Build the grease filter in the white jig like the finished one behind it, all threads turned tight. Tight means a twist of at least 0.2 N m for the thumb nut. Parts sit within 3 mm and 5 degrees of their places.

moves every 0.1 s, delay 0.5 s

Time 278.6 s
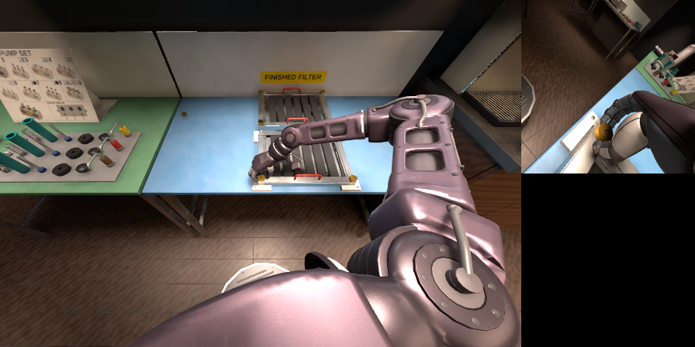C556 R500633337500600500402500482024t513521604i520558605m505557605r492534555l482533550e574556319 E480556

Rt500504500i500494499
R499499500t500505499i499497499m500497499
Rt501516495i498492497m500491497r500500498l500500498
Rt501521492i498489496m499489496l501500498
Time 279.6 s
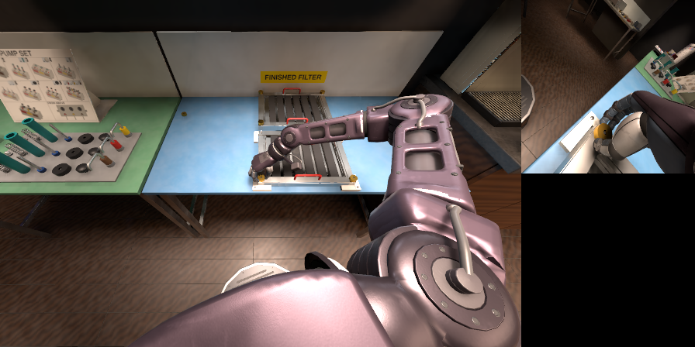C556 R500633337500600500402500482019t514524604i520554605m505556605r492534554l482533549e574556320 E480556

R499499500500537500500t508527488m499484493r500500498l500500498e520538483
R500499502501540500500
R501499503501538500500t513528488i498491496r500501498l500501498
R500499503501531500500
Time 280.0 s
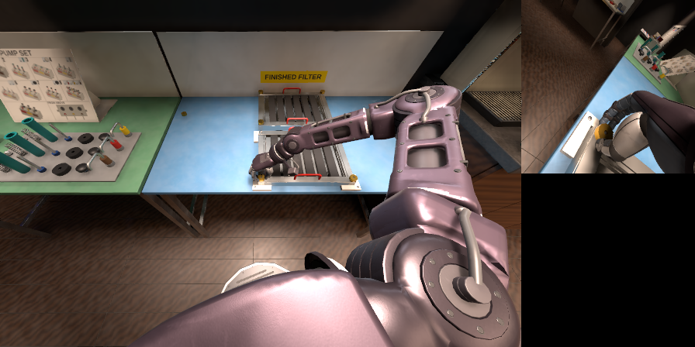C556 R500632337501600500400501506017t510525604i521553605m505556605r492534552l483533547e575552320 E480556

R501499502501521500500
R501499502501512500500t515527488i496489496r500501499l500501499
R500499502500506500500
hold
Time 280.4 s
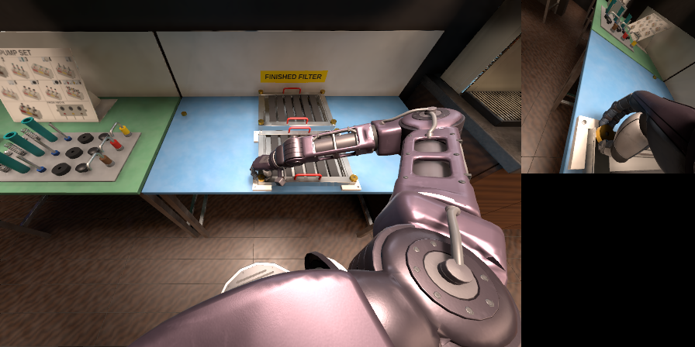C556 R499632337501600499414501551017t506525603i521551604m506557605r492534549l482533544e580562315 E480556

Rt516527488r500501499
R501499502
R501499502501500499500t514523491i497490496m499486494
R501499502501493499500t505509498i499496499m500494498
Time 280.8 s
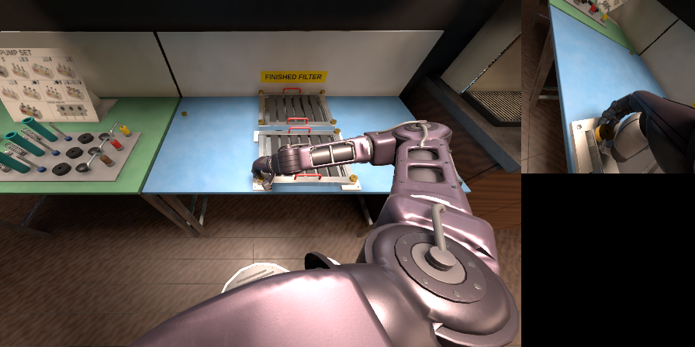C556 R500633337500600500434500575016t506526603i522551604m506557605r492535548l482534543e580567315 E480556

R501499502500484499500t499499500i500501500m500501500r500499501
R501499502499473499500t499497500i500503500m500503500e503482502
R500500501500466500500t499497500i500504500m500504500
R500500500500465500500
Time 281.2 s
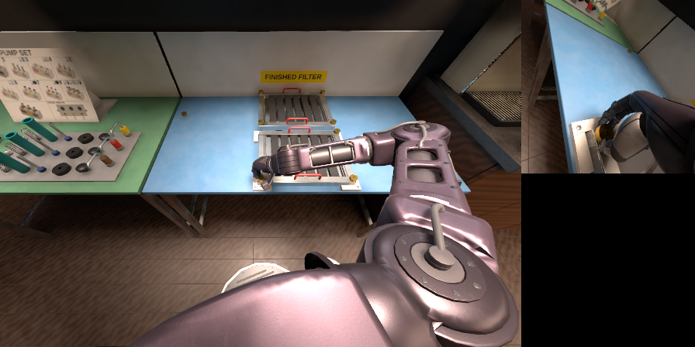C556 R499632337499600499435500576017t508525603i521552605m505557605r492536547l482535542e580568315 E480556

R499499499500467500500m501500500e490471511
R499499500500470500500i499500500m500497500
R499499502500472500500t500498500i499501500m500497500l500500501
R499499501500472500500t502498500i499502500m500499500r500499502l501498502
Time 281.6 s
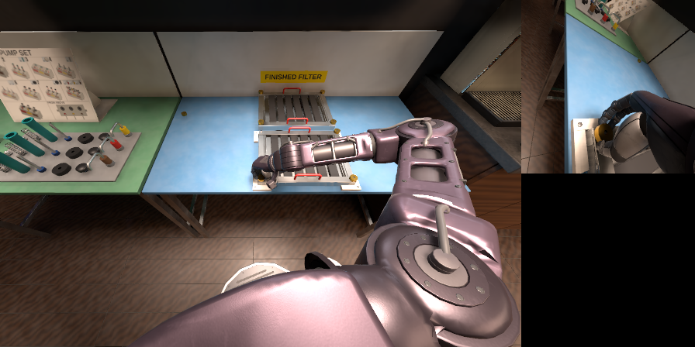C556 R500632337501600499420501561021t508523604i522554605m505559605r492535547l482535542e580564315 E480556

R499499499500475501500
R499499498500482501500l500499502
R499499499500490500500t502500500r500500502l500499502
R499499499500496500500t503500500i499500500l500500503
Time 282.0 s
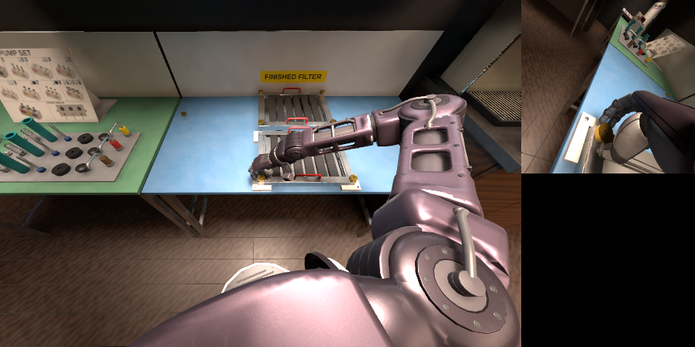C556 R500633337501600500402501518025t507521604i522557605m506560605r492535548l482535542e577554318 E480556

Rt503500501r499501504l500500503
Rr500500503l500500502
Rr500500503
Rl500500501
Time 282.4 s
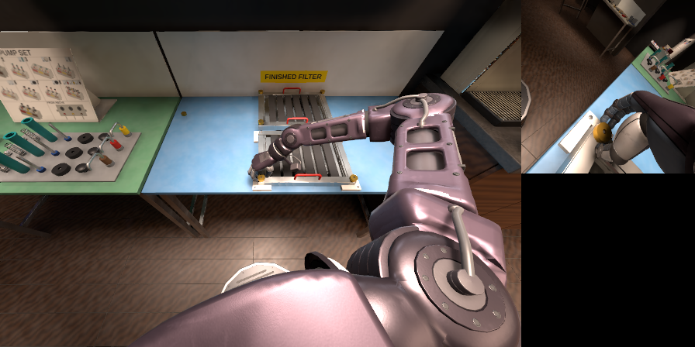C556 R500632338500600500401500486027t509519604i521558605m506559605r492534549l482533544e574556320 E480556

Rt501503500i500499500m500498500r500500502l500500502
Rt500506500i500496500m500496500
R499499499m500496500
Rt500505500i500496500m499500500
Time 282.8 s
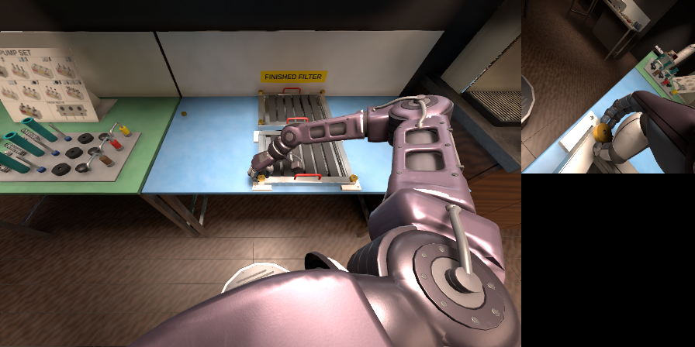C556 R500632338500600500402500482027t512519604i520559605m506559605r492534553l482533548e574557320 E480556

Rt501509497i499497499m499496498
Rt502520493i499492497m499491496r500500498l501500498
R499499499501501500500t503528488i498487495m500487494
R499499499501506500500t503525490i498488496m500489496r500500497
R499499499500513500500t503526489i498487496m500488495l501500498
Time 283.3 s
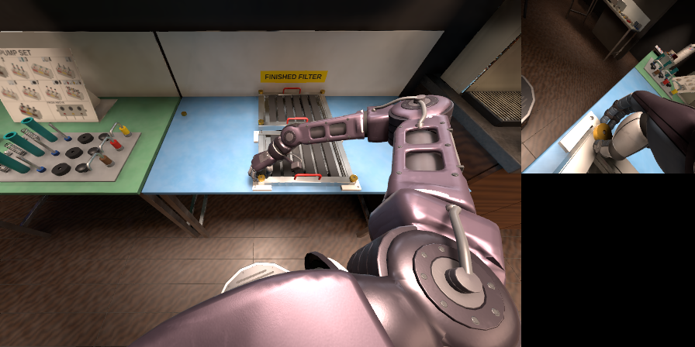C556 R500632338500600500402500482022t512522605i520557605m506557605r492534555l482533550e574557320 E480556

R499499499500520500500r500500498
R499499499500526500500t505526489m500487495r500500498l500500498e505493497
R498499498500530500500t506527489i498486496r500500498l500500498e512506492
R498500498500533500500m499487495r500500498
R499499500500536500500t511526489i498489496r500500498l500500498
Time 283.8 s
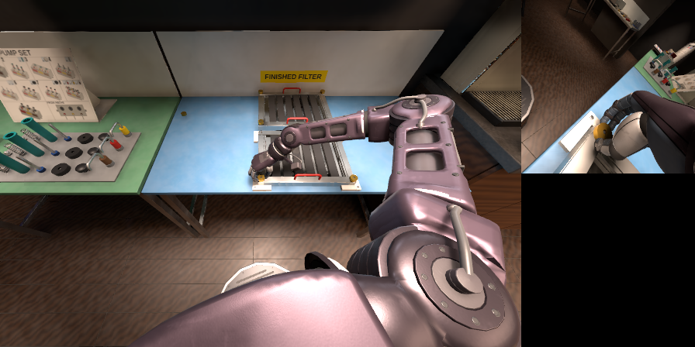C556 R500632337500600500401500485019t512525604i520556605m505556604r492534553l482533548e574556319 E480556

R499499501500535500500t514529487i497489496m498485494r500500498
R499499501501530500500t517528488r500501498l500501499
R500499501501522500500t518528487l500501499
R499498500500514500500t519528487i497488495
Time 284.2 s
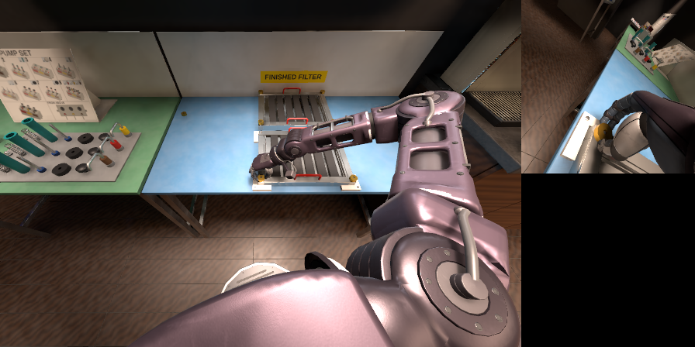C556 R500633337500600500402500518017t507525604i521554605m506556605r492534551l482533546e577555318 E480556

R499498499500507500500t521528487i497487495m501488494r499501499l500501499
Rt518526488i497484494m501492496
hold
R496498495500500500500
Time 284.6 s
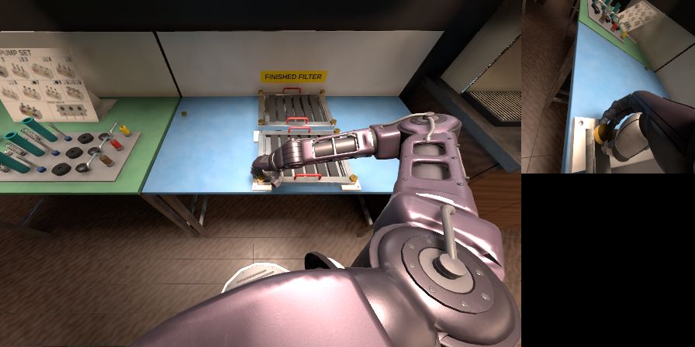C556 R500632337500600500420500560014t503527603i521553604m504554605r492534549l482533544e580564315 E480556

Rt518527487r500501499
Rt516526488
Rt510513497i498493498m500497499
Rt500499500i500501500m500501500r500499500
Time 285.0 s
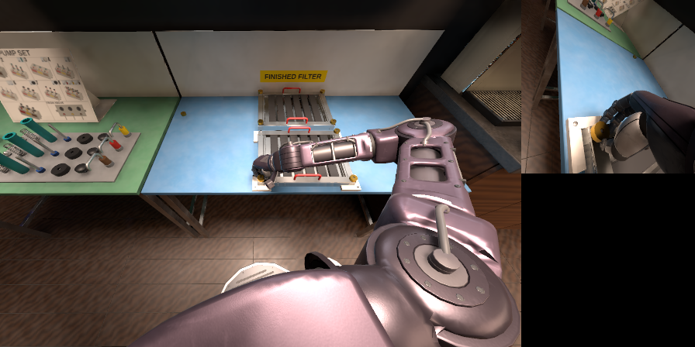C556 R500632338500600500428500569012t506528603i521555605m505551603r491535548l482534543e580565314 E480556

Rt500498500i500502500m500502500
Rt501497500i501504500m500504500
Rt505492500i500507500m500507500r500500501l500500501
Rt509492501i500505500m500509501r500499505l500499504
Rt510493501i500502500m500508501
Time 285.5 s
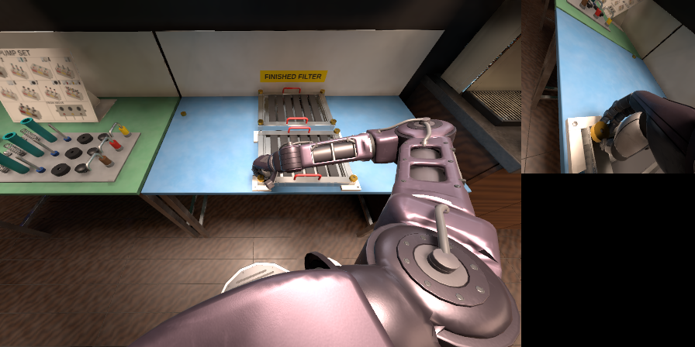C556 R500632338500600501428499570012t506528603i520555605m505551603r491536547l482535543e579566314 E480556

Rt505498501m500503501r500499503
Rr500500502l501498503
Rr500500502l501499503
R500497499
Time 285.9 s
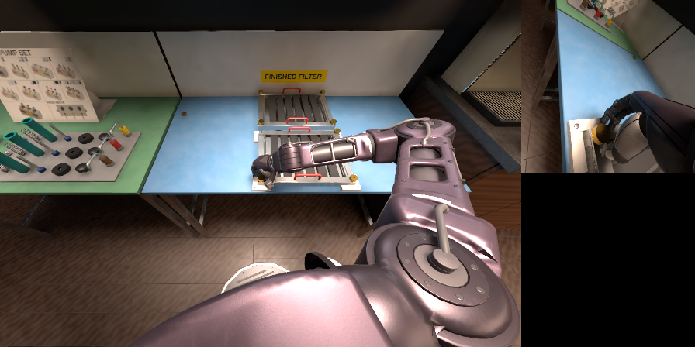C556 R499632338500600500428499569023t504522603i520559605m505555604r492535547l482535543e580566314 E480556

R500492499r500500502
R500487499l500500501
R499483500
R499486500r500500501
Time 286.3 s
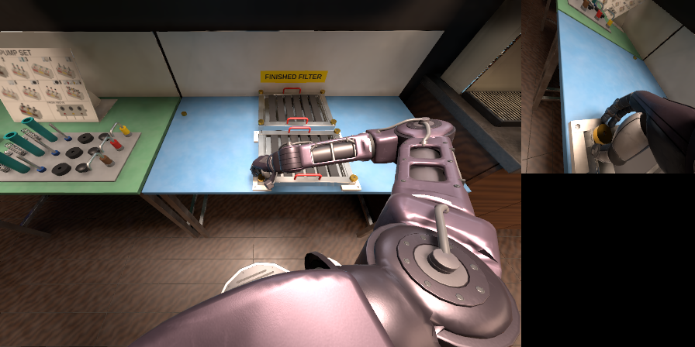C556 R499632338500600500428500569033t513516604i520561605m505562605r492534552l482533547e580566315 E480556

R499493499
R499498499
hold
hold
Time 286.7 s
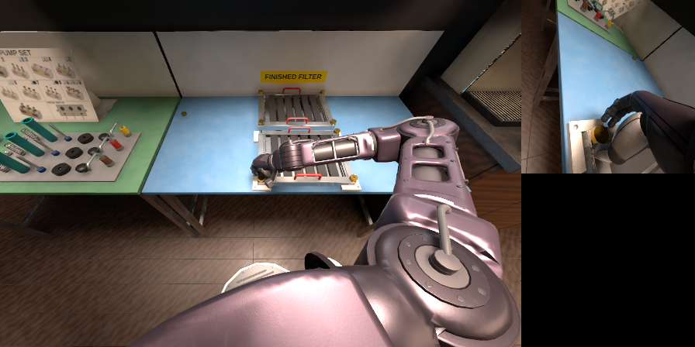C556 R500629337500600500428500569032t513517604i520561605m505562605r492534554l482533549e580564314 E480556

B501500500
B506502500
B516506500
B527510500
B537513499
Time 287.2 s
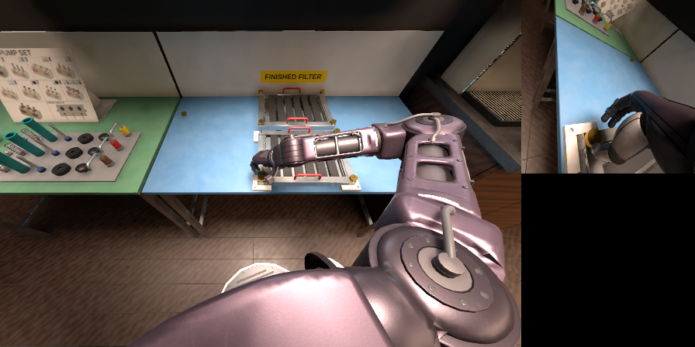C556 R500626338500600500428500569032t513517604i520561605m505562605r492534555l482532550e581563314 E480556

B545516499
B552518499
B557520499
B561522499
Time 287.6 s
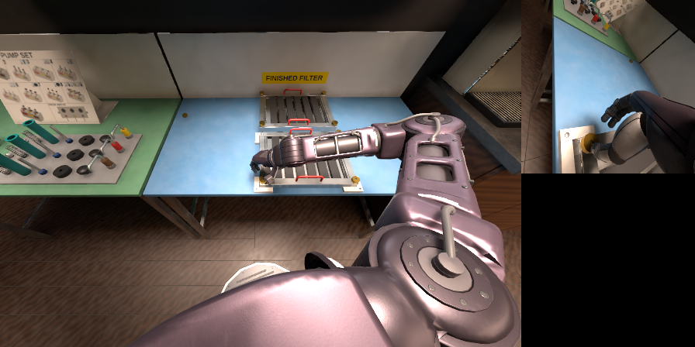C556 R499626338500600501428499569032t513517604i520561605m505562605r492534555l482532550e581563314 E480556

B561522499
B562522499
B559521500
B554519500
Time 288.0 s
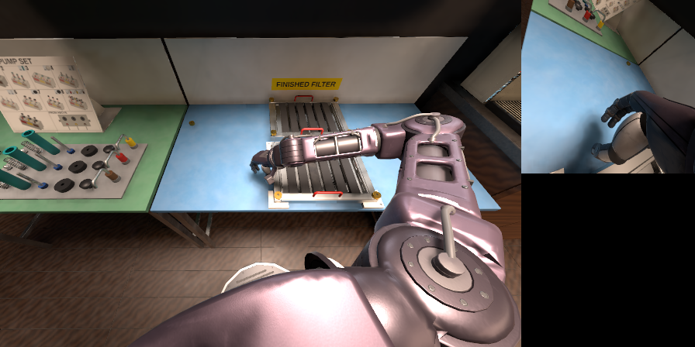C556 R499626338500600500428500569032t513517604i520561605m505562605r492534555l482532550e583563312 E480556

B549517499
B541515499
B532512499
B521507500
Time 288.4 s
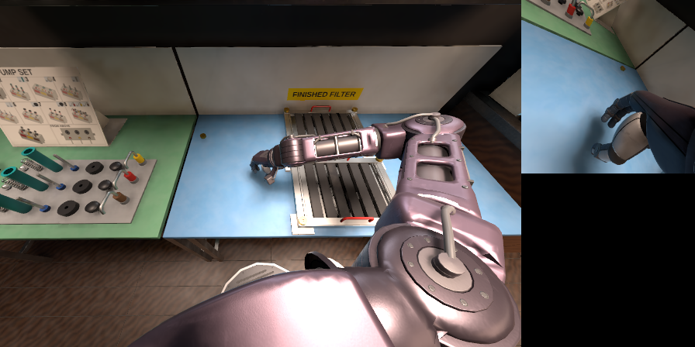C556 R500626337500600500428500569032t513517604i520561605m505562605r492534555l482532550e583563312 E480556

B511503500
hold
hold
hold
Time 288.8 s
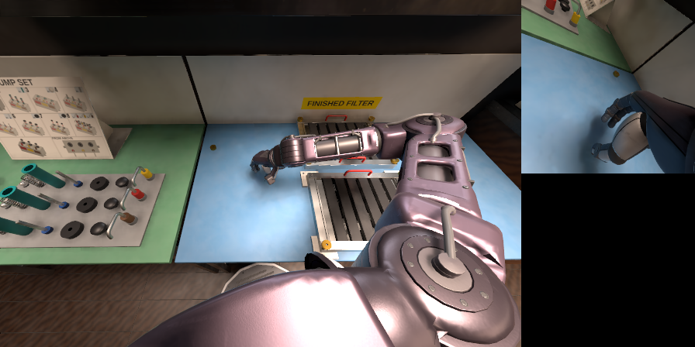C556 R500626337500600500428500569032t513517604i520561605m505562605r492534555l482532550e583563312 E480556

hold
hold
hold
hold
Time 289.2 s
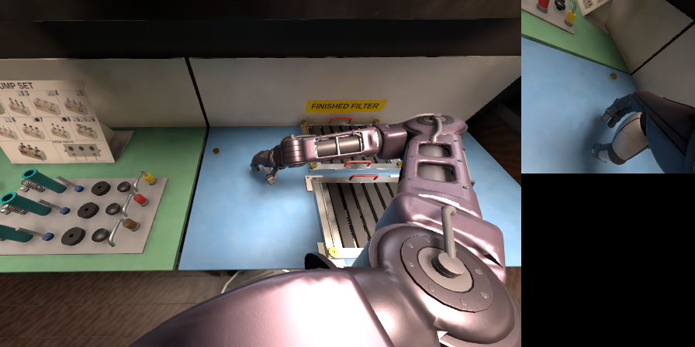C556 R500626337500600500428500569032t513517604i520561605m505562605r492534555l482532550e581563314 E480556

R488501508t500498500i500503500m500503500
R475502519500501500500
R463503529500502500500m500502500
R457504534500503500500
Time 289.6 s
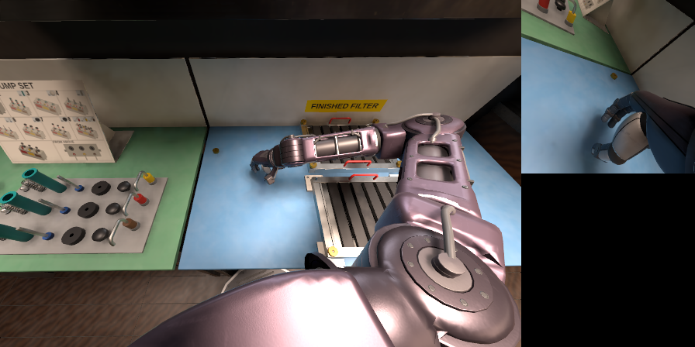C556 R499626338500600500428500569032t513517604i520561605m505562605r492534555l482532550e581563314 E480556

R454504536501503500500t500499500
R454504537501503500500e450503518
R454503537e448500515
R454503537501502500500
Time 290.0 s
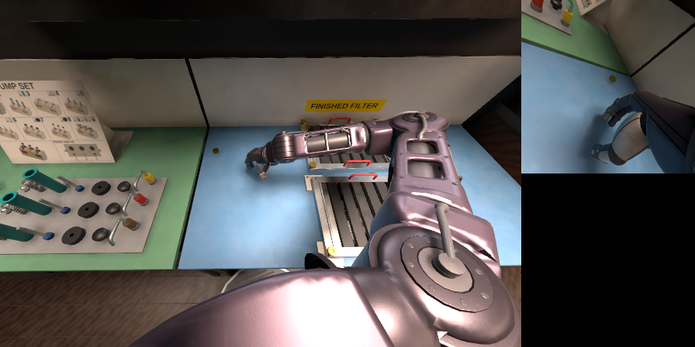C556 R493627343500600500428500570036t513516604i520563605m505564605r492534555l482532550e576563318 E480556

R453504537501503500500
R455504536501503500500
R462507530501502500500
R471509523501502500500
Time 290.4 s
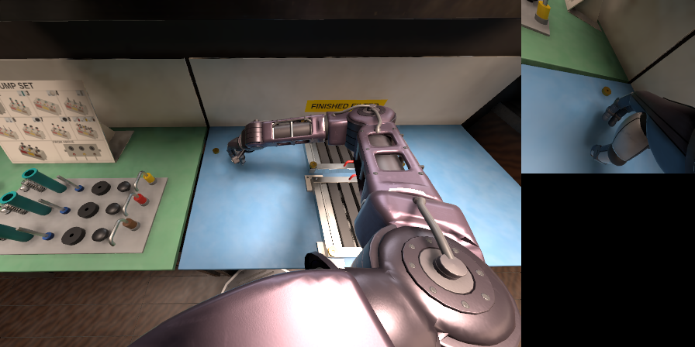C556 R475629357500600499431500573037t513515604i520564605m505564605r492534555l482532550e557566326 E480556

R484506512
R494502504
hold
hold
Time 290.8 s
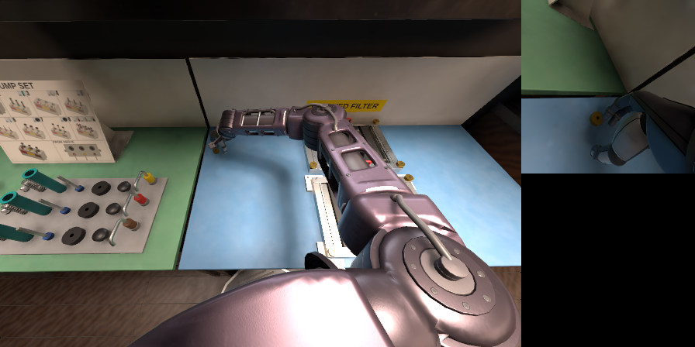C556 R457631372500600499433501575037t513515604i520564605m505564605r492534555l482532550e534567328 E480556

hold
R500508500
R500515500501500501500
R499518499
